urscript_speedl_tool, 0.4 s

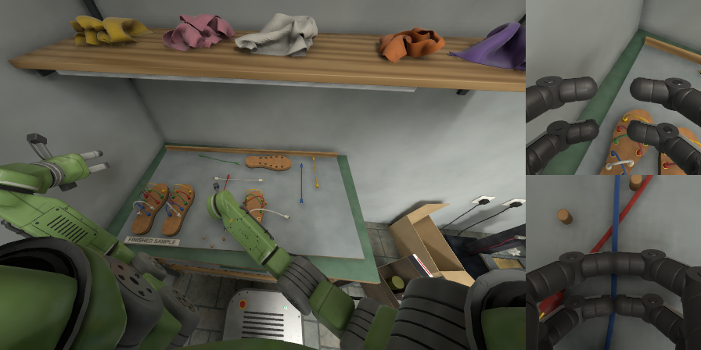R -181 705 382, -21 87 45, 91 0 42, 0, tips 19 -4 131, 18 4 131, -18 7 131, -18 -7 131. L -529 394 362, -30 57 76, 93 0 37, 22, tips 19 18 130, 18 -19 130, -18 -19 131, -18 19 131. Base. Camera 726, 0 78 62, 100 0 0

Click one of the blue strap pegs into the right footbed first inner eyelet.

speedl(in_tool([0.000, 0.000, 0.000, 0.00, 0.00, 0.00]), a=5) # right
rq_move(254) # right
set_thumb([0.000, 0.000, 0.000]) # right
set_index([0.000, 0.000, 0.000]) # right
set_middle([0.000, 0.000, 0.000]) # right
set_ring([0.000, 0.000, 0.000]) # right
speedl(in_tool([0.000, 0.000, 0.000, 0.00, 0.00, 0.00]), a=5) # left
rq_move(211) # left
set_thumb([0.000, 0.000, 0.000]) # left
set_index([0.000, 0.000, 0.000]) # left
set_middle([0.000, 0.000, 0.000]) # left
set_ring([0.000, 0.000, 0.000]) # left
set_base([0.000, 0.000, 0.000])
